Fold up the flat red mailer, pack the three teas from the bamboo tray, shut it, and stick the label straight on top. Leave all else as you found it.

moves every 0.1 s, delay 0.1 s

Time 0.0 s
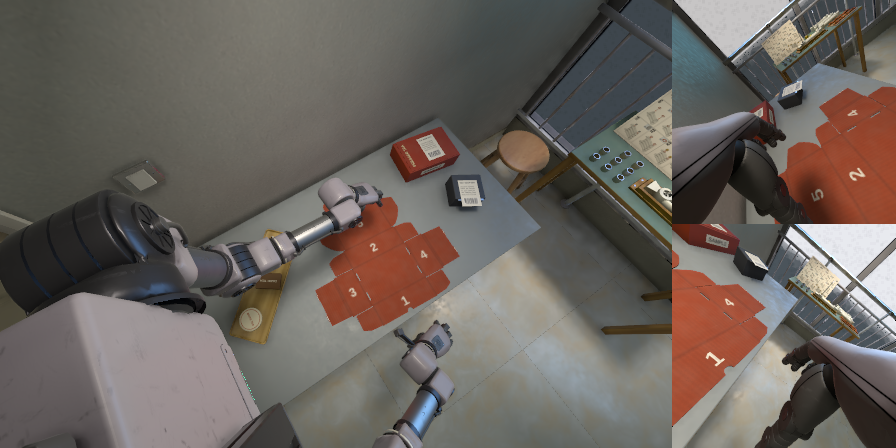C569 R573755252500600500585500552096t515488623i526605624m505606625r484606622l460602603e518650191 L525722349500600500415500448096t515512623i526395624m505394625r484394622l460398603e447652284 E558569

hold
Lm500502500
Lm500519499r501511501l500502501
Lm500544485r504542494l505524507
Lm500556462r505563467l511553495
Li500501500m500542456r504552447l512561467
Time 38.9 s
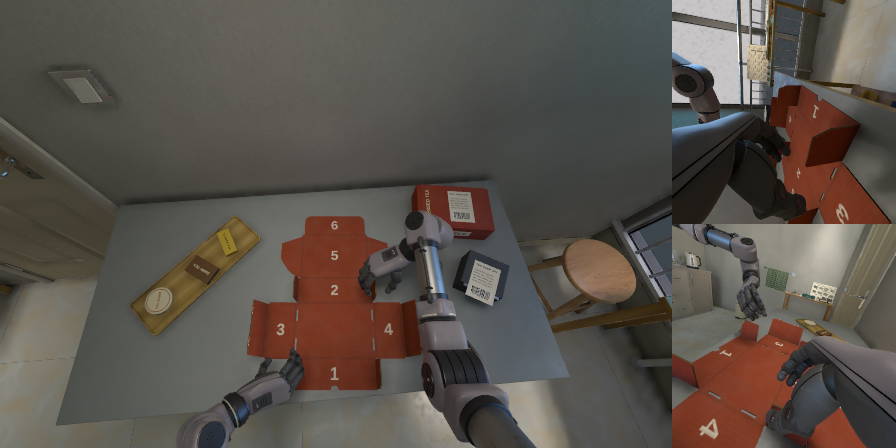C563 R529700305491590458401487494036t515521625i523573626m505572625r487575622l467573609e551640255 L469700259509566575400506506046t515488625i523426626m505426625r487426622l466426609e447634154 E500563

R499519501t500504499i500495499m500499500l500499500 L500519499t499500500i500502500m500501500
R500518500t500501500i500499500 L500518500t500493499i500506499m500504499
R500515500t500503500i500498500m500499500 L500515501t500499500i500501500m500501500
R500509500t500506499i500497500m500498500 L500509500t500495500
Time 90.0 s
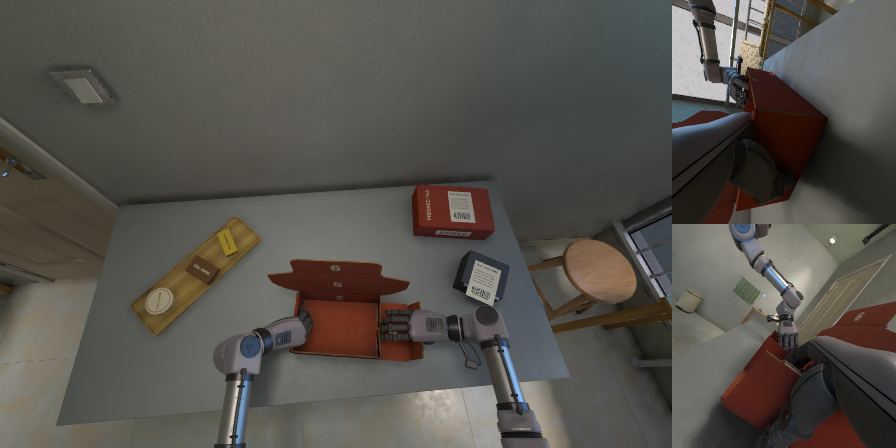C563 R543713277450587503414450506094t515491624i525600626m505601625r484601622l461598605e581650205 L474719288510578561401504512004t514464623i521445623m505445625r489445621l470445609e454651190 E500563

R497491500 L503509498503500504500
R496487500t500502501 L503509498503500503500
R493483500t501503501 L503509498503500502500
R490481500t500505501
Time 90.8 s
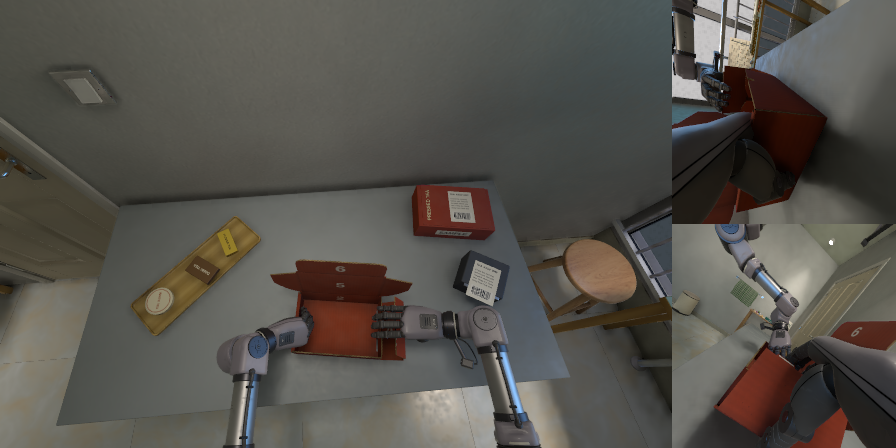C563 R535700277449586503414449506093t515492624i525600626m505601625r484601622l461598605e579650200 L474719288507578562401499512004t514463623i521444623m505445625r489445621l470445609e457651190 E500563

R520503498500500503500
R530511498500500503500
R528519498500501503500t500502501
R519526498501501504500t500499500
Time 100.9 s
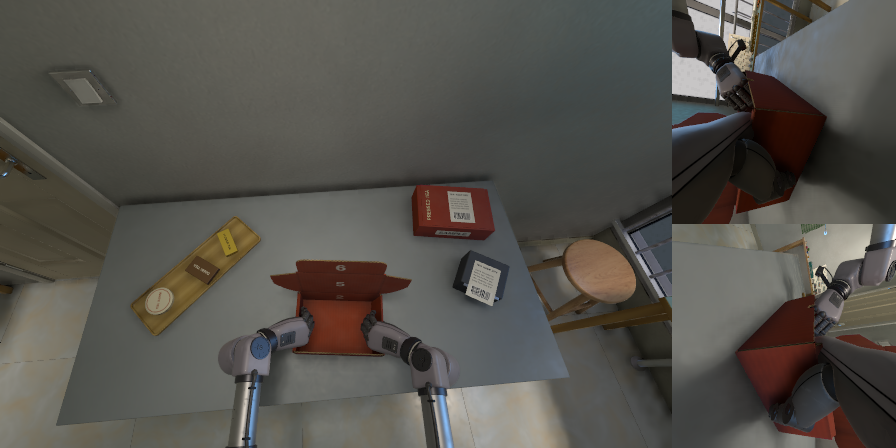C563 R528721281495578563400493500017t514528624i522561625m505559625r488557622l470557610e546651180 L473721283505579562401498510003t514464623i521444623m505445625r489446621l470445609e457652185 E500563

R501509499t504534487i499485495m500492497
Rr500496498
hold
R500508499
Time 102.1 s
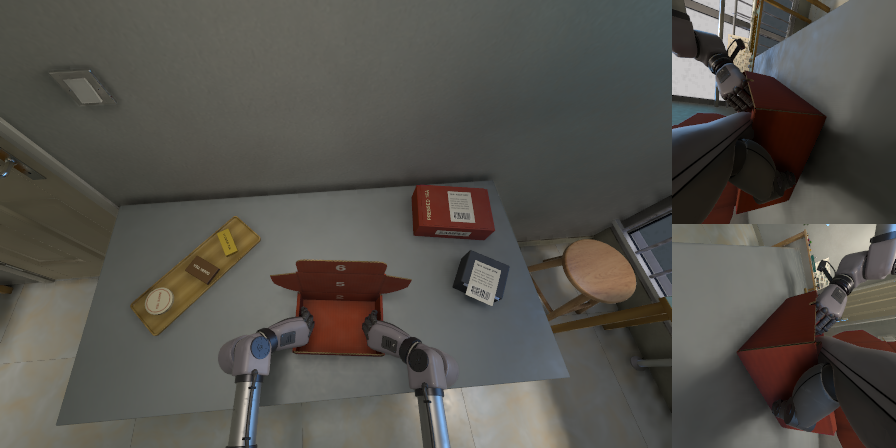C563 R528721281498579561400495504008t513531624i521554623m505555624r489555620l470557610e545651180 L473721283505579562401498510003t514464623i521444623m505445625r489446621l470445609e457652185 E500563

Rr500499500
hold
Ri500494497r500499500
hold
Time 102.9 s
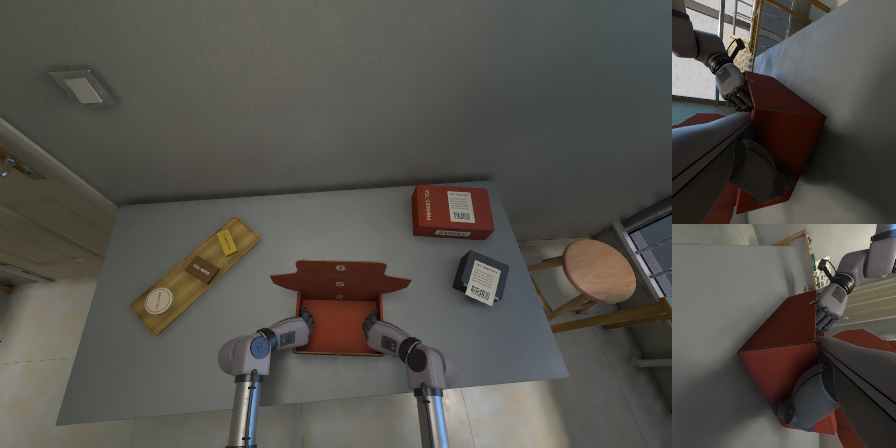C563 R530720285501579561400498504005t512533623i521553622m505554623r489554621l470557610e544649183 L474719288505579562401498511003t514464623i521444623m505445625r489446621l470445609e458650189 E500563

R499508499505494501500r500499500
R499509499505495501500
R499510499504495500500r500501500
R499511499504495500500
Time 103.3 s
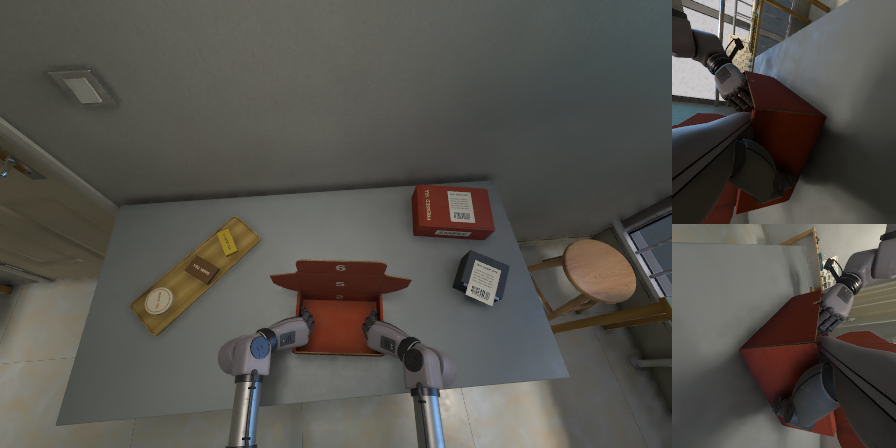C563 R531720285504579561400502503004t513534623i521553623m505554623r489554621l470557610e542649184 L474719288505578562401498511003t514464623i521444623m505445625r489446621l470445609e458650189 E500563

R499512499504495501500
R499513499r500499500
R499514499504496502500
hold
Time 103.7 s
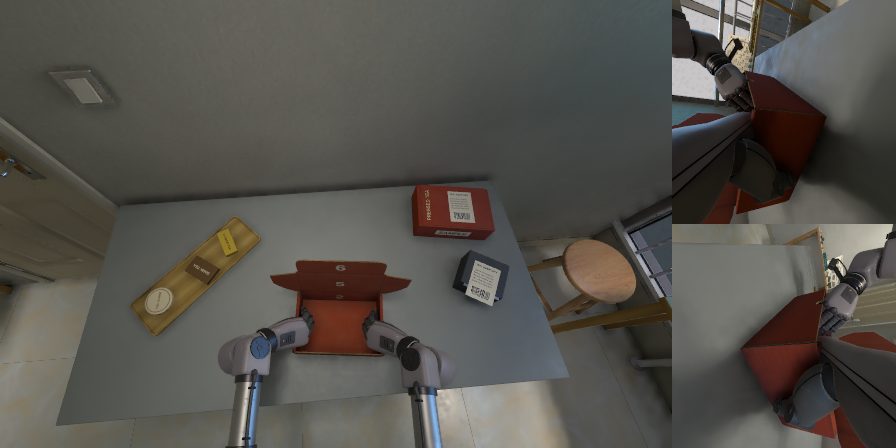C563 R529722281505579561400504502004t512534623i521554623m505554623r489554621l470557610e540650180 L473721283505578562401498510003t514464623i521444623m505445625r489446621l470445609e457652185 E500563

Rr500501500
R498513499
hold
Rt505521492i500495498m500499499r500499500 Lt503479491i499506497m500506497r500501500
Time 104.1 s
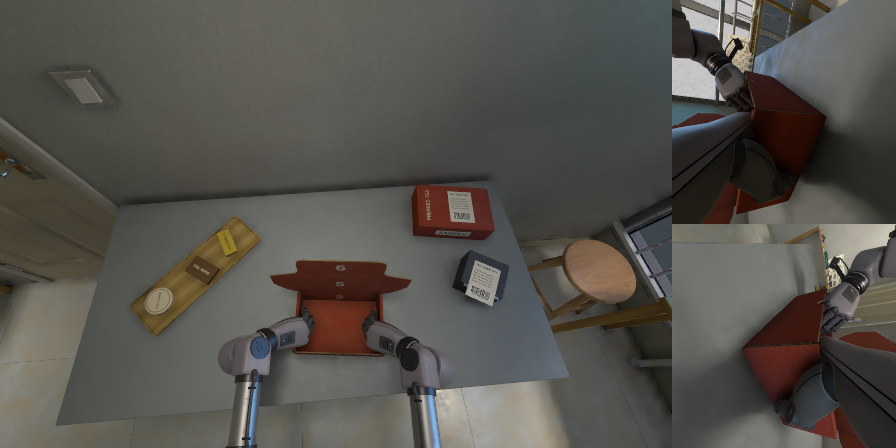C563 R531721285506579561400504503004t512534623i521554623m505554623r489555621l470557610e541649184 L474719288505578562401498511003t514464623i521444623m505445625r489446621l470445609e458650189 E500563

Rt502508498i500498499m500499500 L501509500t501491497i500502499m500502499
Rt500499500i500501500m500501500r500501500 L501511500t500501500i500499500m500499500r500499500
Rl500501500 L501511500l500499500
Rm500502500r500502500l500502500 L500511500i500499500m500499500r500498500l500498500
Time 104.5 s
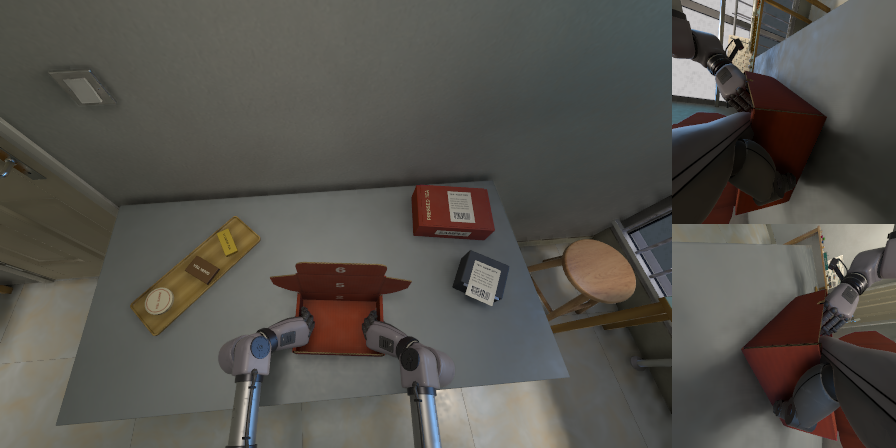C563 R528722281504579561400504502008t511531623i521554623m505555623r489555621l470557610e540650180 L473721283505579562401498511007t514466624i521444623m505445625r489445621l470445609e457652185 E500563

R500512499t501501499i500502500r500502500 L500511500t500499500i500498500m500498500r500498500
Rt501500499i500504500m500503500r500503500l499503500 Lt500501499i500497500m500497500r500497500l499497500
Rt501498499i501507501m500504500r500504500l499504500 Lt501505500i501493501m500492500r499493500l499493500
R501511499505497501500i501508501 Lt501505500i501493502m500492500r499492501l498493500
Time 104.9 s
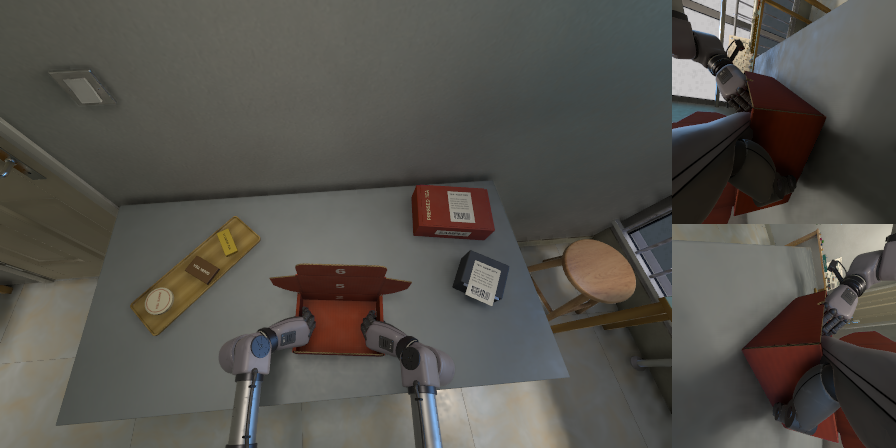C563 R530721285503579561400503502013t511529623i521556622m505559623r488559621l469561610e542649184 L475720288506579561401499512015t514470623i522439623m505439625r488440621l469440609e458650190 E500563

Rt501499500i501507502r500502500 Lt501505501i501494502r499493501l498493501
Ri501507502 Lt501501501m500497501l499495501
R501510499504497502500t501498501i501511503m500505501r500505500l499504500 Lt500502501i500498501m500497501r500497500l499496500
R500505500504496505500t502494501i502518503m500510501r499509500l498510500 L500505500505501496500t500504500i500495500m500494500r499494500l499494500
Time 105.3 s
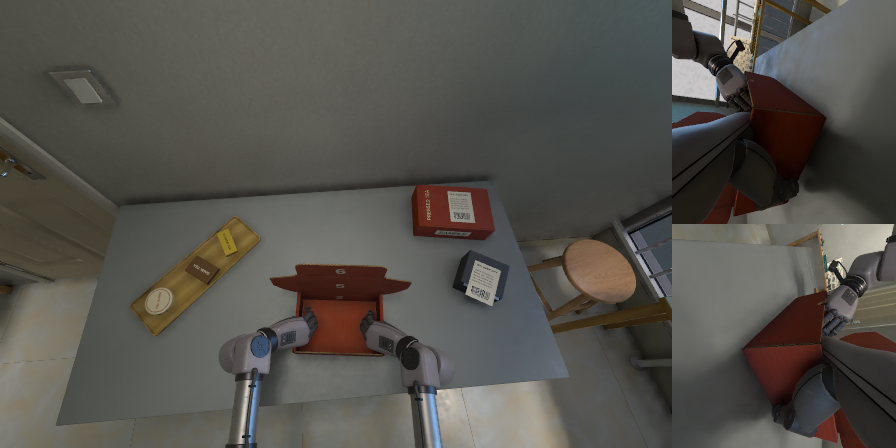C563 R530721285503579561400503501017t512528623i522558622m505561623r488561621l469563610e542649184 L475720288506579561401499512023t515473624i522434625m505435625r488434622l468434609e458650190 E500563

R499498501504495508500t502491501i502526503m500513501r499513500l498511500 L501499499504501493500t500508500i501492500m500491500r499491500l498492500
R499489501503494510500t502491501i503528502m500512501r499513500l498510500 L501491498503501492500t500510500i501490500m500490500r499490500l498490500
R501481501500495510500i502516500m500508501l499507500 L500483497500501492500t500507500
R502475498495497507500i500498500 L499476496495501494500
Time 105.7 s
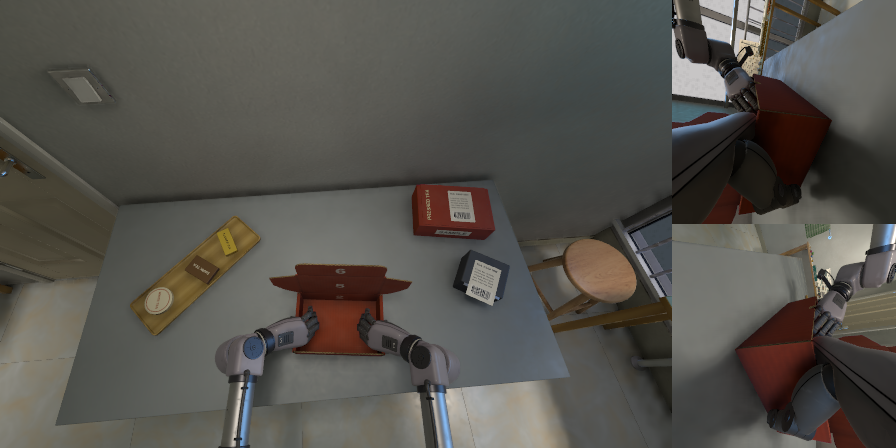C563 R529716285491578562400492496048t515518624i524588625m505575625r487576621l466576610e549650185 L476715287514578561401509512043t515482624i523424625m505424625r487424622l466423609e453651188 E500563

R501474495491498504500i499490500 L497474495491500497500
R502472492488499501500i499490500 L496472492488500500500
R504470490485500500500 L497471490486499501500
R504469489484501499500 L496469489484499502500
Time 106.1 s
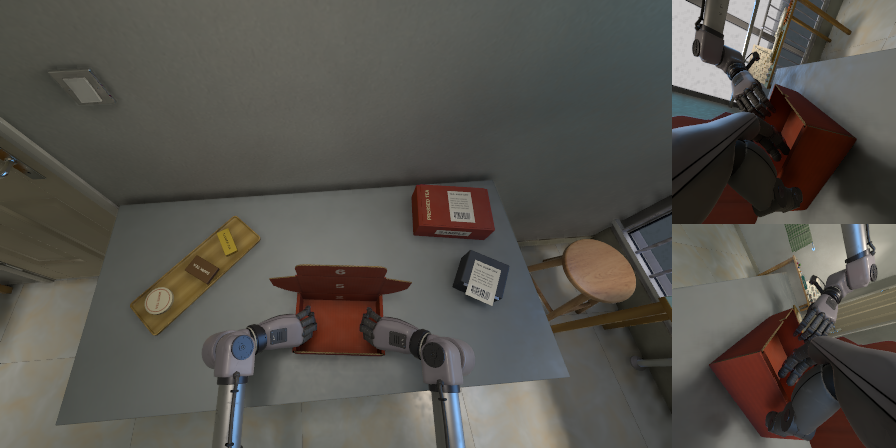C563 R530704281488587548401488496045t515517624i523578625m505576625r487577621l466578610e549650184 L474704283515587547401512510045t515483624i523423625m505423625r487423622l466422609e454650188 E500563

R504468488483502498500 L495468488483499503500
R503472489485502497500 L496472489486499503500
R502478492488501498500 L497479492489499503500
R501488495493500499500 L498489496493500502500
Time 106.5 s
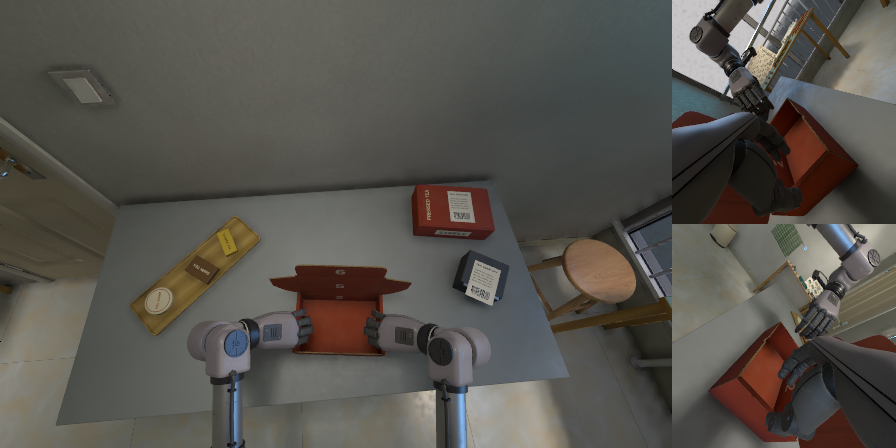C563 R532692276492595529400491500045t515517624i523577625m505576625r487577621l466578610e545650187 L472692277511595529401509506045t515483624i523423625m505423625r487423622l466422609e458650191 E500563

L500497499
hold
R500501500
hold
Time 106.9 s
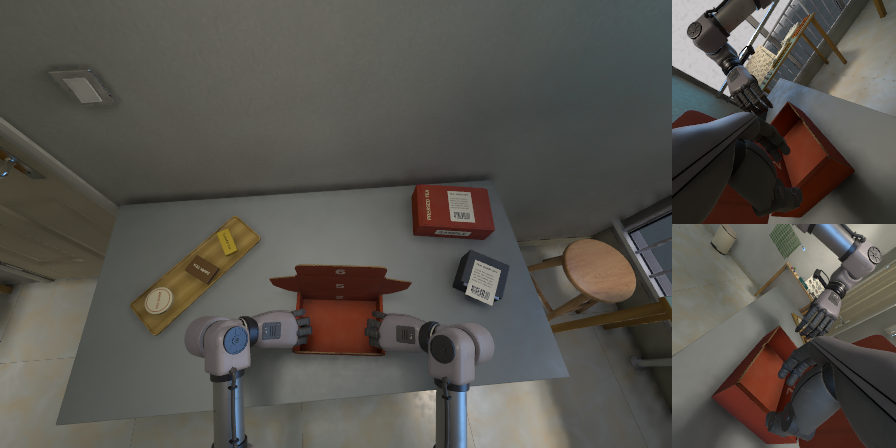C563 R532691275492596527400491500045t515517624i523577625m505576625r487577621l466578610e545650188 L472691277510596526401509506045t515483624i523423625m505423625r487423622l466422609e459651192 E500563

hold
L500500501
R499501501 L500500503
R498501502 L500500503
L500500502
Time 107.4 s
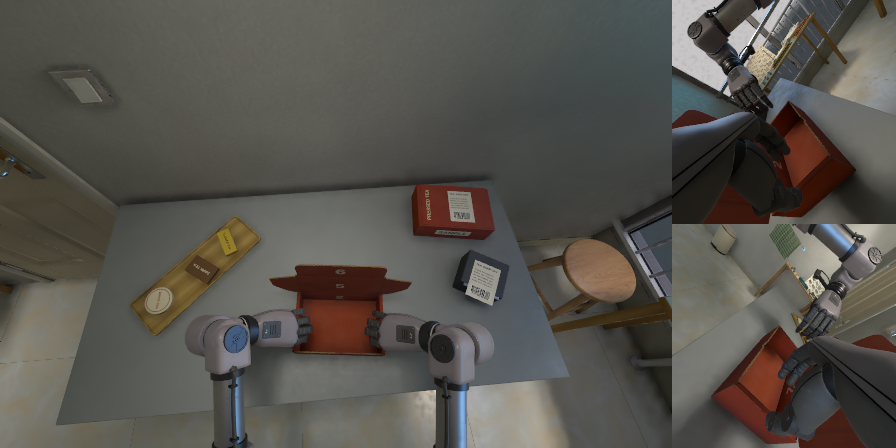C563 R531691276492596527400491500045t515517624i523577625m505576625r487577621l466578610e544650188 L472691278510596526401509506045t515483624i523423625m505423625r487423622l466422609e459651193 E500563

R500501500
hold
hold
R502503497498502504500 L494501500499498500500t500504500i500497500m500497500r500497500l499497500
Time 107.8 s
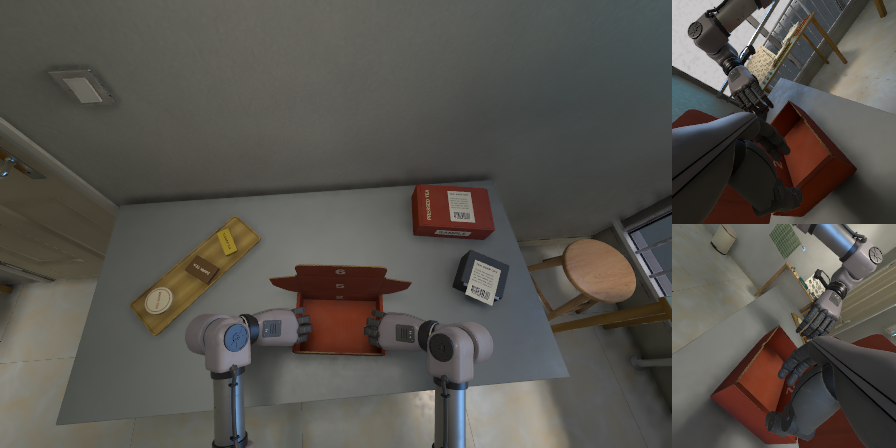C563 R531692276492596527400491500045t515517624i523577625m505576625r487577621l466578610e544650188 L472691278510596526401509506045t515483624i523423625m505423625r487423622l466422609e459651193 E500563

R505507491496505509500 L485501500499494502500t500507500i501493500m500493500r499493500l499494500
R508508484493508514500 L471502501497489504500t500510500i501490500m500491500r499490500l498491500
R510507480490509517500 L456503502496484505500t500511500i501489500m500489500r499489500l498490499
R511503480488510517500 L447503511495481504500t500511500i501489500m500489500r499489500l498491498
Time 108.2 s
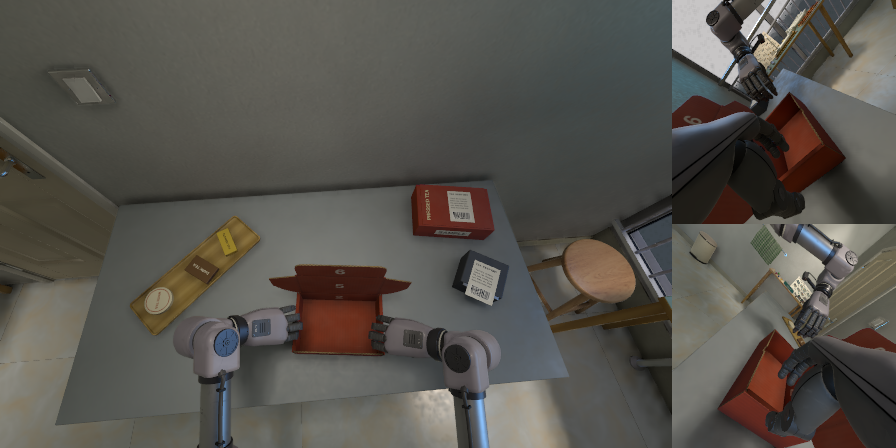C563 R534694270477595519404474512045t515517624i523577625m505576625r487577621l465578610e563649182 L460692279502597523401504491064t515492624i524413625m505414626r486413622l463413609e445651190 E500563

R512500481487511517500 L446503522495480502500t500509500i501492500m500491500r499491500l499493498
R513497482485511516500 L448503533495479500500
R514495483484511515500 L450503539496479498500i500498500r500498500
R514493485484511514500 L452503541496479497500
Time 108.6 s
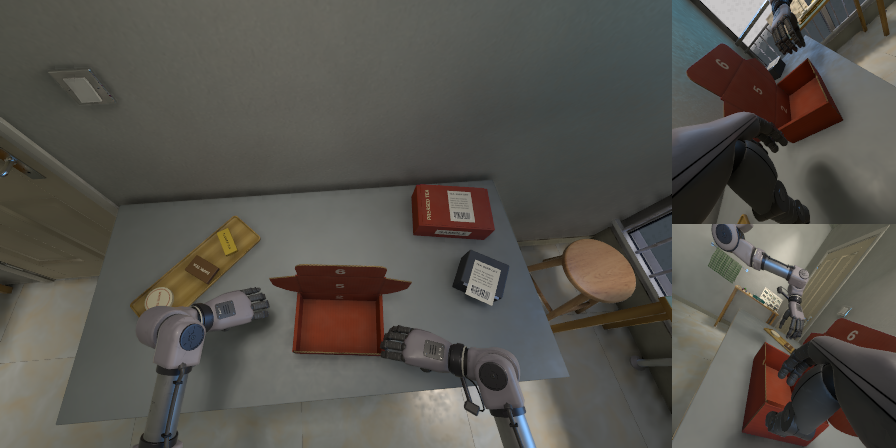C563 R538693262457590504416458534045t515517624i523577625m505576625r487577621l465578610e586641176 L438693291496599515408502462081t515501624i525405625m505405626r485404622l462406607e419649197 E500563

R515492486484512513500 L452504541496478497500
R516491489484512512500 L452504541496478497500
R516490491483512512500 L451504542497479497500
R516490493482512511500 L451503543497479498500
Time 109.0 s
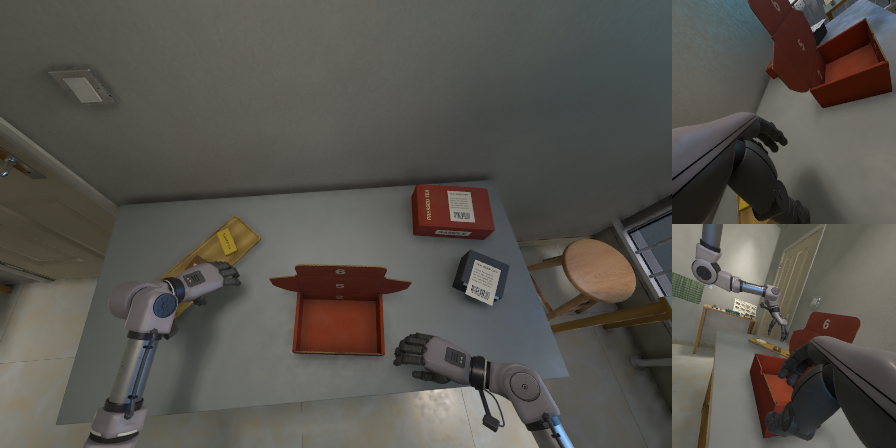C563 R545688256439579491434456561045t515517624i523577625m505576625r487577621l465578610e604630175 L415695310498600506427503432081t515502624i525405625m505405626r485404622l462406607e405644210 E500563

R517490495482512510500 L452503542496479498500
R518490497482513509500 L457508537496481498500
R518490499482513508500 L465513532497484498500
R519490500482513508500 L476523522498488499500
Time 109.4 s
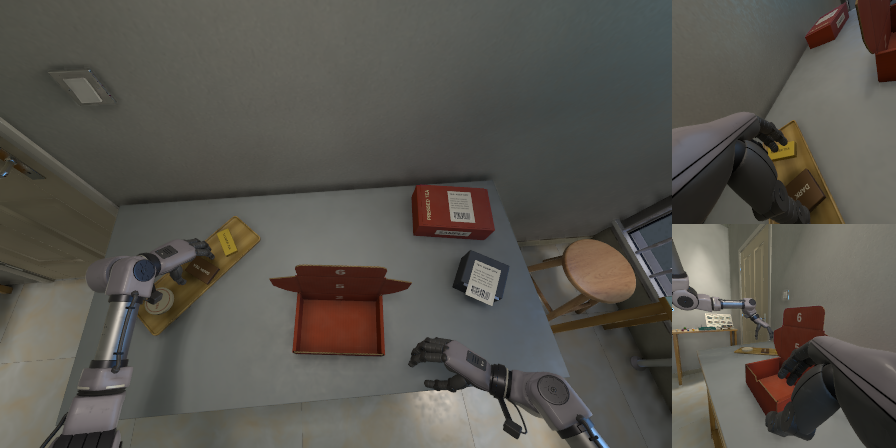C563 R551684254429569485450466580045t515517624i523577625m505576625r487577621l465578610e617619177 L399698323500600501445501416081t515502624i525405625m505405626r485404622l462406607e403641226 E500563

R519491502482513508500 L488532512499494500500
R519492503481514507500 L497535504500498501500
R519492505482514506500 L500530501
R518493505483513505500 L501519500
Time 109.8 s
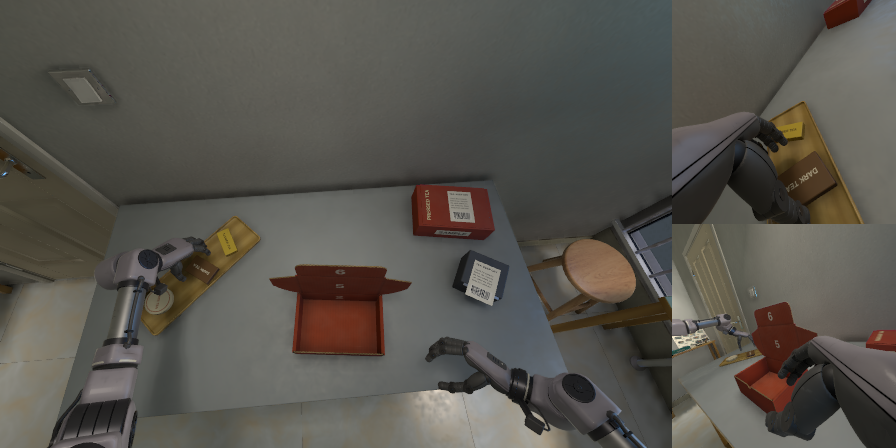C563 R559679255419556483470486594045t515517624i523577625m505576625r487577621l465578610e628607182 L395710327500600500451500413081t515502624i525405625m505405626r485404622l462406607e407641234 E500563

R517495506484512504500 L501509500
R511497504489508503500 L501502500500500500500
R504499501496504501500
R500500500
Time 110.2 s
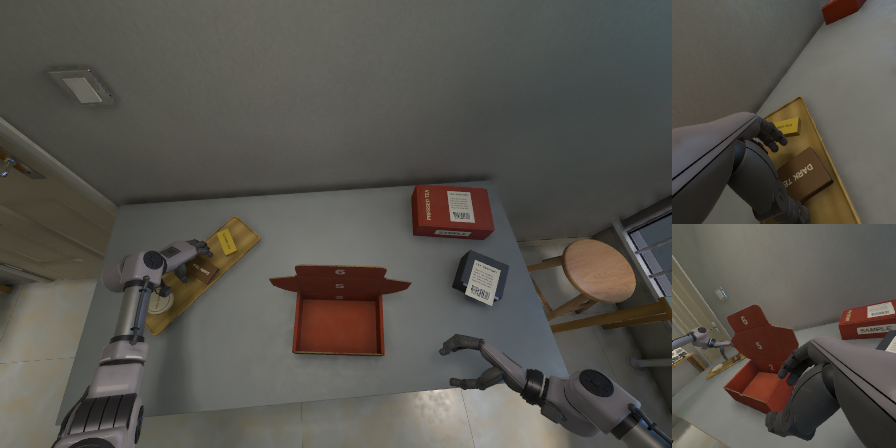C563 R564678257415550485483500599045t515517624i523577625m505576625r487577621l465578610e633600186 L395712327500600500451500413081t515502624i525405625m505405626r485404622l462406607e408641234 E500563

hold
L501500500
hold
R500500499
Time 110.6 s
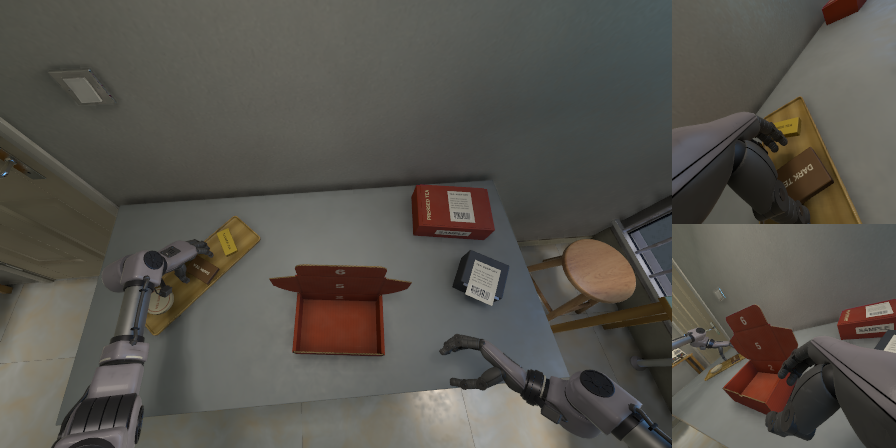C563 R564678257415550485483500599045t515517624i523577625m505576625r487577621l465578610e633600186 L396712327500600500451500413081t515502624i525405625m505405626r485404622l462406607e408641234 E500563

R500499499
R500499499
hold
hold
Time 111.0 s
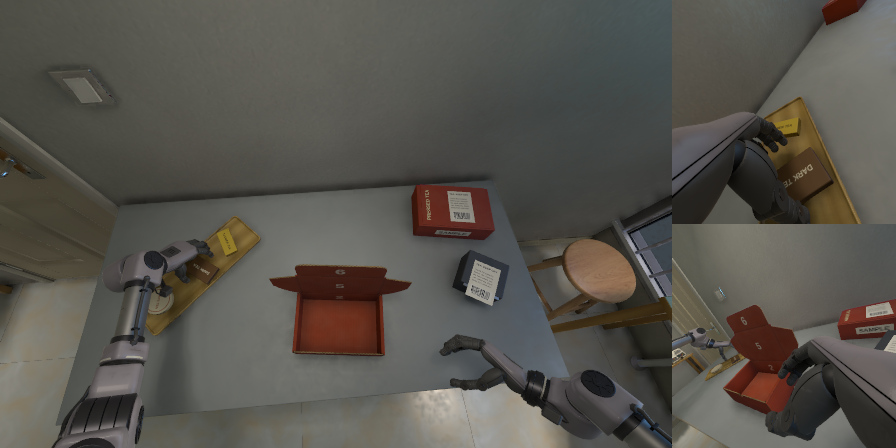C563 R564677257415550485483500599045t515517624i523577625m505576625r487577621l465578610e633600186 L396712327500600500451500413081t515502624i525405625m505405626r485404622l462406607e408641234 E500563

L500501500l500499500
L501509499t500496500i500504500m500504500r500504500l500502501
L501518498t500495500i500505500m500505500r500505500l501504501
L501520499i500505500l501505502
L500516500t500496500i500505500m500505500r500505500l501503501
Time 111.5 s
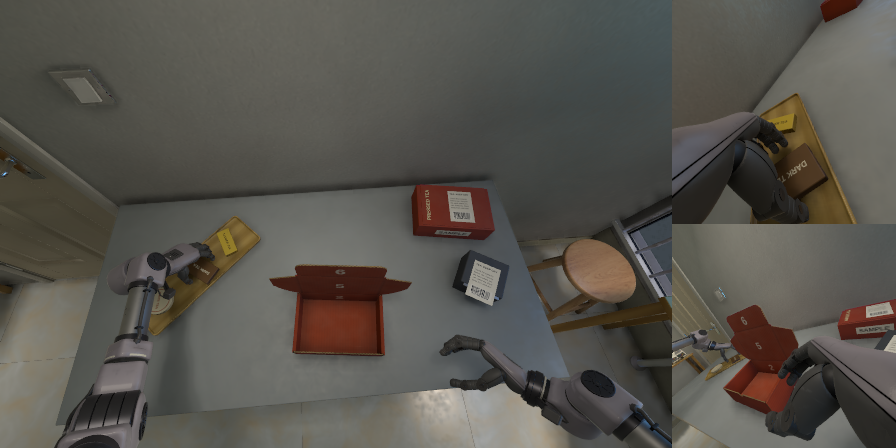C563 R564677257415550485483500599045t515517624i523577625m505576625r487577621l465578610e633600186 L396718326500600500451500413073t515497624i524409625m505409626r485409622l463409608e410641237 E500563

L500509500t500495500i500505500m500505500r500505500l501504501
L500504500i500505500m500505500r500505500l501504501
L500501500t500496500i500505500m500505500r500505500l501504500
Lt500496500i500505500m500505500r500505500l500501499
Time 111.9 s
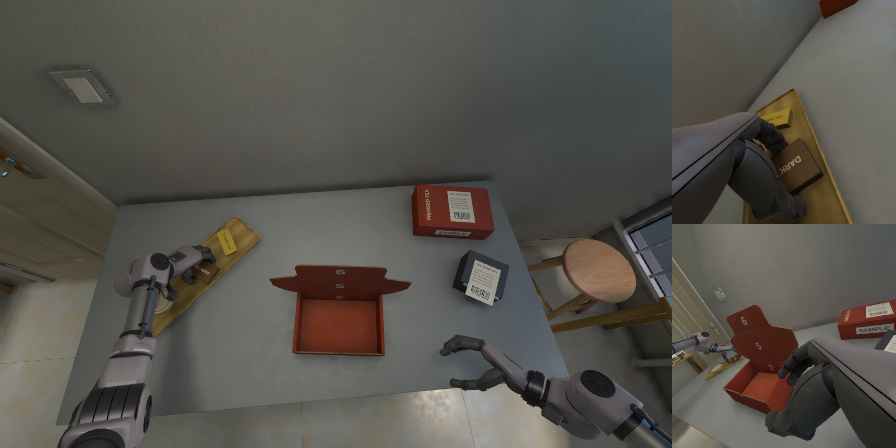C563 R564677257415550485483500599045t515517624i523577625m505576625r487577621l465578610e633600186 L396721326500600500451500413062t515493624i524415625m505415626r486415622l465418611e411641238 E500563

Lt500496500i500505500m500505500r500505500l500499499
Lt500496500i500505500m500505500r500505500l499497498
Lt500501500i500505500m500505500r500505500l499496498
Lt500497500i500501500m500501500r500505500l500498498
